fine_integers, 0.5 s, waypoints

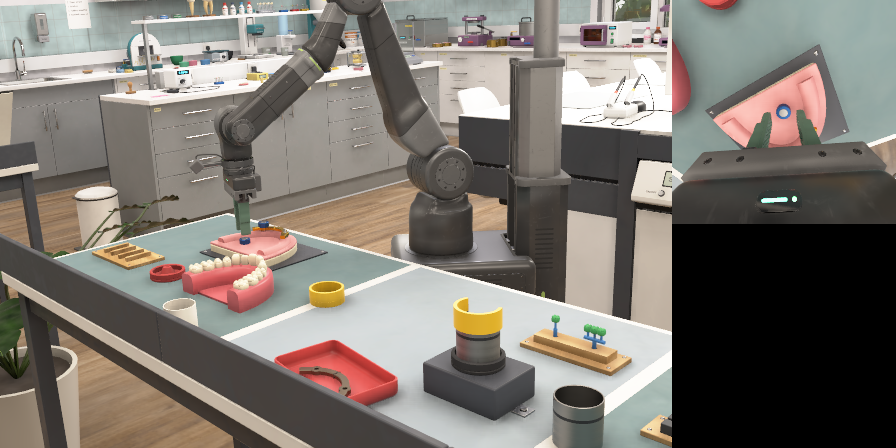R 496 82 64, 0 0 -100, 36 -93 0, 35. Base. Camera 228 1702 515, 4 -96 -27, -100 -3 -5
49620,8202,6375,30851,5697,-43,3533,0,0,0

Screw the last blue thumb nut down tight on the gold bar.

49503,8195,5378,30623,6800,-42,3533,4,25,-4
